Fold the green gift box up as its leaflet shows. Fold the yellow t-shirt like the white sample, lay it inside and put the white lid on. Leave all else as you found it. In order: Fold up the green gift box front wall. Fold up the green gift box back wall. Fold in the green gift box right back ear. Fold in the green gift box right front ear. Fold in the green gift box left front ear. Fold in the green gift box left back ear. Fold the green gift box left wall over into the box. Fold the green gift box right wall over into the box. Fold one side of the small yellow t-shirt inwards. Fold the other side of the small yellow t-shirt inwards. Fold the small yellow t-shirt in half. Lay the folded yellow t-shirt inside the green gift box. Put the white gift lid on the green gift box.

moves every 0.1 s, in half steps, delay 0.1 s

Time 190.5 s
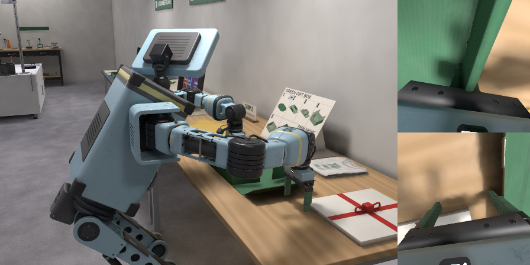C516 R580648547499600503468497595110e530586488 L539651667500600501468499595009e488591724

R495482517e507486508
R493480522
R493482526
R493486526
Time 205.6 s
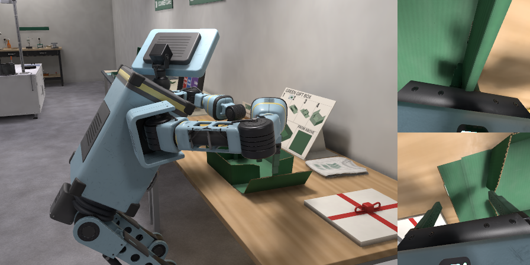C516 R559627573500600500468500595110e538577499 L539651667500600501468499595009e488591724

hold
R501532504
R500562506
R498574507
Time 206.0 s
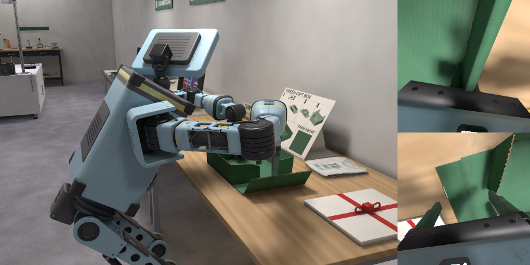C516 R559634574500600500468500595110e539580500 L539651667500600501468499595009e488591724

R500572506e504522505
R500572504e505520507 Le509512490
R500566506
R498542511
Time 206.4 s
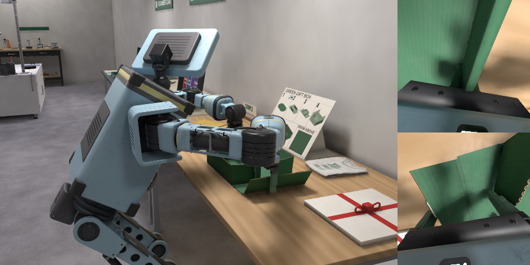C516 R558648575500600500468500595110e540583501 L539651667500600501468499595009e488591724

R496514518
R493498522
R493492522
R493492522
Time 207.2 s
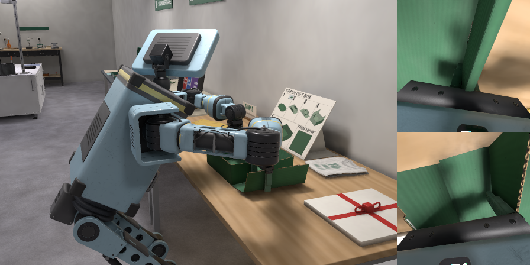C516 R556649583500600500468500595094e544585507 L539651667500600501468499595009e488592724

R498500511500500500490
R497502510500500500490
R499502509
hold
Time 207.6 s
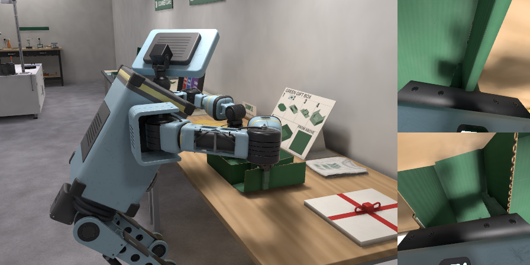C516 R555648585500600500468500595082e544585509 L539651667500600501468499595009e488592724

hold
hold
R501498502500500500497
R501494502500500500496
R500492504
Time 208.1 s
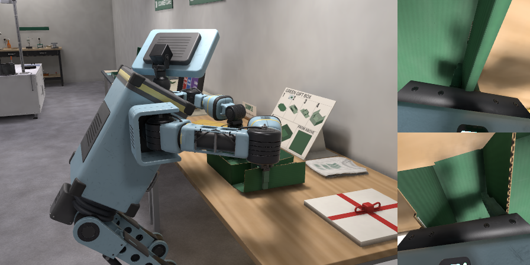C516 R555648585501600499468501595079e545585510 L539651667500600501468499595009e488592724

R500490504
R500488504
R500488504
R500488504
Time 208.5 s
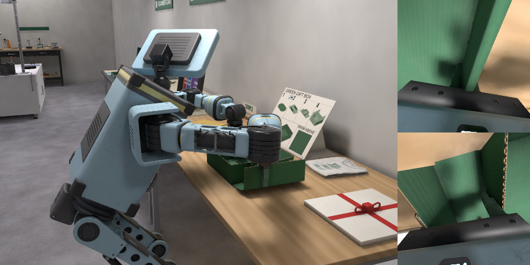C516 R555646585501600499468501595079e545584510 L539651667500600501468499595009e488592724

R500490504501500502497
R501490502
R500488504
R500488504
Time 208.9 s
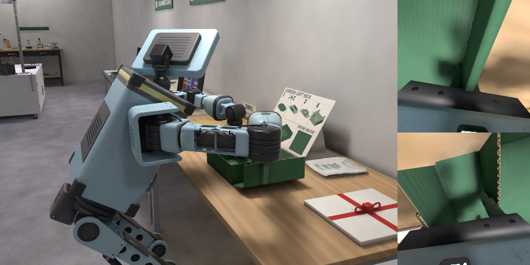C516 R555644585500600500468500595076e545583510 L539651667500600501468499595009e488592724

R500488504500500500497
R501488504e500484500
R500486506e501486502
R500486506502500499495
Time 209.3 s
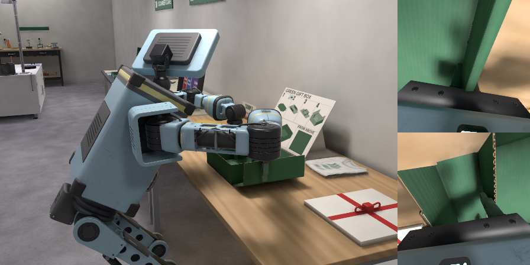C516 R555641586500600499468501595074e545582510 L539651667500600501468499595009e488592724

R500488504
R498486507
R498486507
R499488509500500500490 L496520501
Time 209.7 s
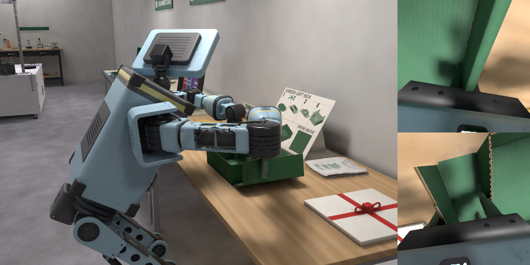C516 R555639586500600500468500595069e545580510 L539651667500600501468499595009e488592724

R499488509500500500493
R499488509
R498490507501500502491
R498490507
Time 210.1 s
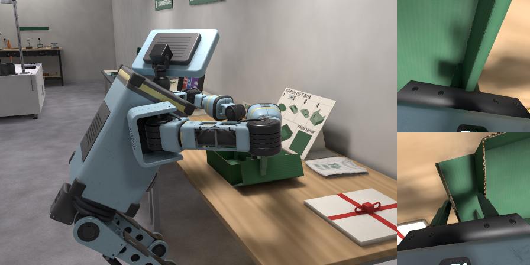C516 R554636587501600499468501595063e545579511 L539651667500600501468499595009e488592724

R499490509
R499490509
R499490509502500499491
R499490509
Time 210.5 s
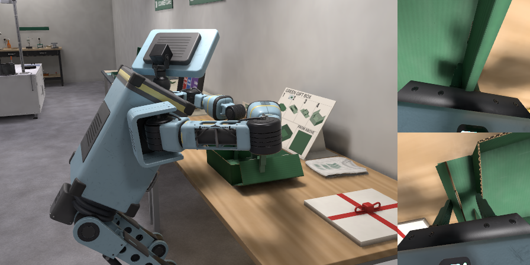C516 R554634588500600499468501595054e546578512 L539651667500600501468499595009e488592724

R499490509
R500492506
R500496504
hold
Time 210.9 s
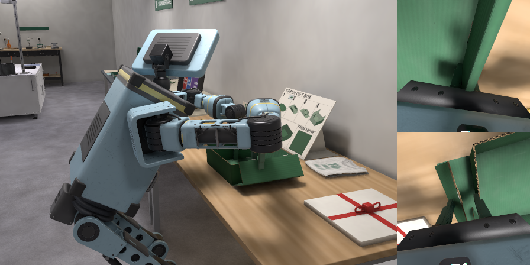C516 R553632589501600499468501595046e546577513 L539651667500600501468499595009e488592724

hold
R509488490501500502540
R518474479501500502540
R523468476500494500540
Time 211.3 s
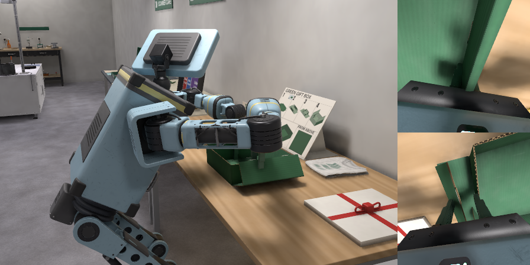C516 R554631589500600499468501595051e546577513 L539651667500600501468499595009e488592724

R523468481500488500540 L496518501
R521476492500480500530
R514486503500472500500e501492504
R512490510500468500500e503492509
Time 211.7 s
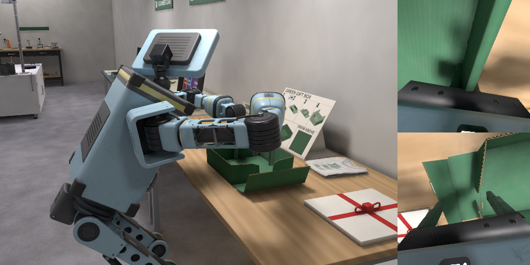C516 R558624585500600500460500591109e544575510 L539651667500600501468499595009e488592724

R513492512500466500500e504494511
R512494510500468500500e506498515 L496520501
R510492509500468500500e503496509
R509494507500468500500 L496518501
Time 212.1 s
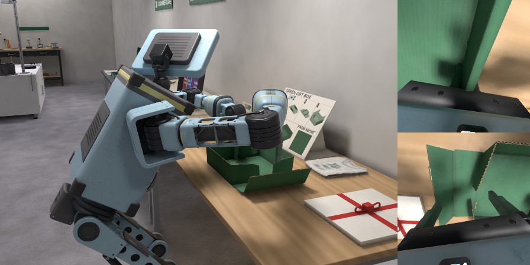C516 R561622587500600500436500577110e545574513 L539651667500600501468499595009e488592724

R508500505500468500500
R506502504499468498500
R504502505499468498500
R504502505500468500500
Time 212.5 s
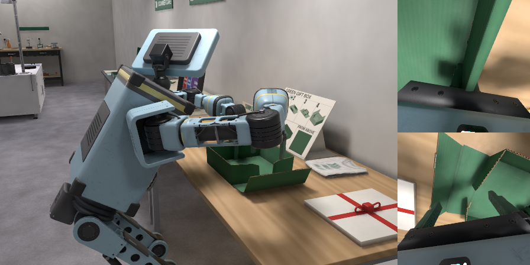C516 R562621588500600500421501561110e546574514 L539651667500600501468499595009e488592724

R506504504500468500500
R506504504500470500500
R506504504500470500500
R505502502500468500500
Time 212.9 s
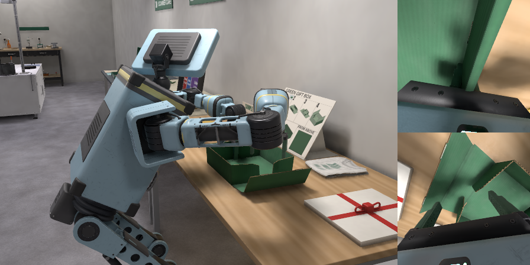C516 R563622589500600500408501540110e546575515 L539651667500600501468499595009e488592724

R503502503500468500500e503498501
R504504505500468500500
R506504504500468500500
R505504502500468500500
